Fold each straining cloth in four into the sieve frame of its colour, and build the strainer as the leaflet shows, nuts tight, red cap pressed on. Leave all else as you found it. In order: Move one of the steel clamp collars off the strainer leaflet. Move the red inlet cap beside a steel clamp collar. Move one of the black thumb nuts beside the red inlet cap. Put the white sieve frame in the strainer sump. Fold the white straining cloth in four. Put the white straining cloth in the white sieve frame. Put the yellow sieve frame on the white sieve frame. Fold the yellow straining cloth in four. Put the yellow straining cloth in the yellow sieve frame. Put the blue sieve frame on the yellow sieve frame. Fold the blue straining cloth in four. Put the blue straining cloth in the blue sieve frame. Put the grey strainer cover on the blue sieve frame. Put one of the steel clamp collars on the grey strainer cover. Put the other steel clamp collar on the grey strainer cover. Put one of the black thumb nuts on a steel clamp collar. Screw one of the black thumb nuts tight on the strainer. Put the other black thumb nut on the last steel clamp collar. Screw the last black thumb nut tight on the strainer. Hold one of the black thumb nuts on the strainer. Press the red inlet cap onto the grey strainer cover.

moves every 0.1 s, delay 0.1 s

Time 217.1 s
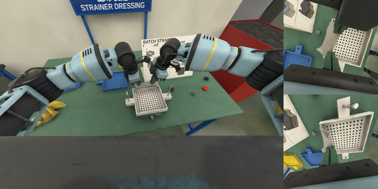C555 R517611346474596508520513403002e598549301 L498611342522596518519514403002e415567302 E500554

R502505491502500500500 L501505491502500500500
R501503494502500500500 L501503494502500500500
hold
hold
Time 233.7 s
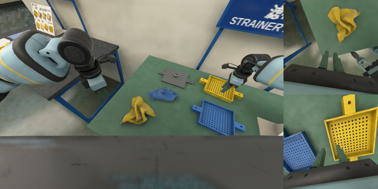C555 R638630349499600500558500582035e631556274 L460593313500600500552500415016e388554290 E500554

R500500500
hold
R500500500
R500503500
R500506500
R500510499
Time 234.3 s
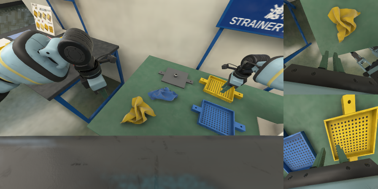C555 R638631349500600500558500582035e631556274 L460593313500600500552500415016e388554290 E500554

R500512499
R500515500
R501518500
R501519499499500499500
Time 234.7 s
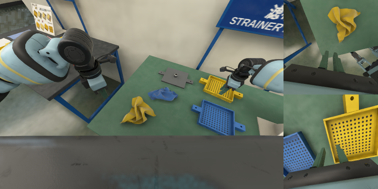C555 R638636349500600500558500582035e630559275 L460593313500600500552500415016e388554290 E500554

R501518499
R500515500
R500513499
R500509499
